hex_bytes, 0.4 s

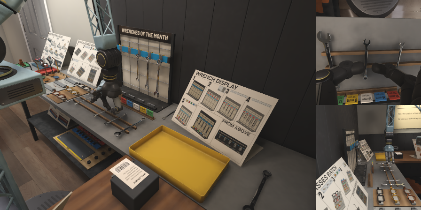R -224 507 850, -8 99 7, -73 -10 67, 13, tips 0 -19 158, 30 123 159, 0 17 160, -30 123 158. Camera 1437, 1 48 88, 100 -3 0

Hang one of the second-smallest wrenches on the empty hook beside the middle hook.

6F97CBA21800800800ED180080080080080E7F38007F2801800800800
